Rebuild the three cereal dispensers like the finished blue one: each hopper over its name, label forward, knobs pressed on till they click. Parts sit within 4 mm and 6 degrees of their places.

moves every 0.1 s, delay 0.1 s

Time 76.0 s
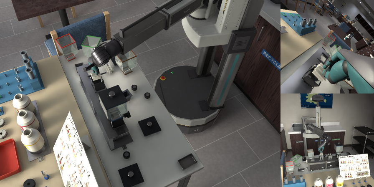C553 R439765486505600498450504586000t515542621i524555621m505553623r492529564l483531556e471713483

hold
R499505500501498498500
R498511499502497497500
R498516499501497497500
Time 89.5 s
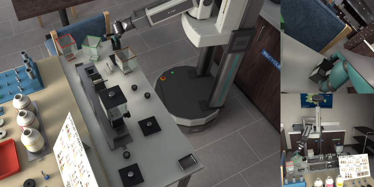C553 R454816603500600500475500597061t515509622i524586623m506584623r492532578l481532570e487756581

Rt503541488i498478498m500479495l502499496
Rt504543485i498477498m499477494r500499496
Rt504544484i499477497m499476493r500499496l502500496
Rt504544483r500499496l502500496
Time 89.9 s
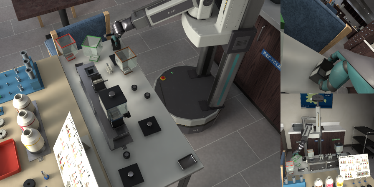C553 R454816603500600500475500597052t515514622i523581623m506581623r492531575l483531567e487756581

R499500501r500499496l501499496
Rt504543483i498478497m500477493r500499496l501499496
Rt504539487i498481498m500480495r500499496l500499496
R499498500t503532490i499485498m499484496r500499496
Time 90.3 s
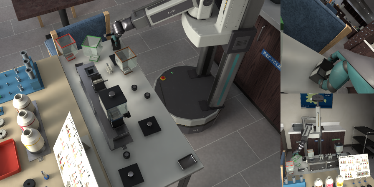C553 R454816603500600500475500597051t515514622i524581623m507581623r492529570l484530561e487756581

R499488498t502524494i499489499m499488498r500499496l500500498
R498476494500499500500t501519496i499492500m499490499r500500496l501501498
R495468481500498500500t500513497i499494500m500493499
R492464467500498500500t500510498i500495500m500494499r500500497
